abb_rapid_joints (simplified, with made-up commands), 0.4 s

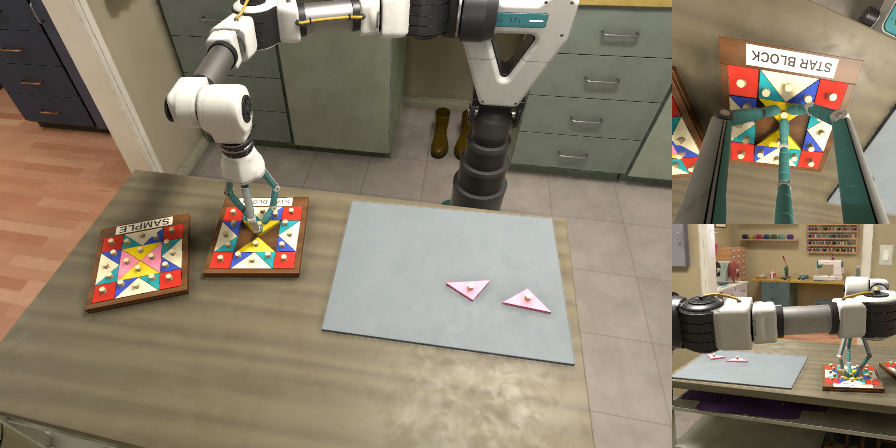R joints 104 75 -97 81 -88 92 108, 528 -496 31, -1 0 -100, 19 98 0, 13, tips 0 -13 199, 11 6 199, -11 7 199. Torso joints 288. Base. Camera 1143 -126 758, -65 -21 -73, -23 97 -7
MoveAbsJ [103.7,74.6,-96.6,81.5,-88.4,92.3,107.7], v10, fine, tool0;
g_MoveTo 13.3;
Set_thumb [0.0,-13.3,198.9];
Set_index [11.1,5.9,199.0];
Set_middle [-11.4,6.8,198.8];
Set_torso [288.2];
Set_base [0.0,0.0,0.0];

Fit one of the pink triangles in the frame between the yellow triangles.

MoveAbsJ [107.9,73.9,-98.5,81.8,-87.4,94.6,108.8], v50, fine, tool0;
g_MoveTo 37.2;
Set_thumb [0.0,-24.3,198.9];
Set_index [21.9,12.8,199.0];
Set_middle [-21.9,12.5,198.9];
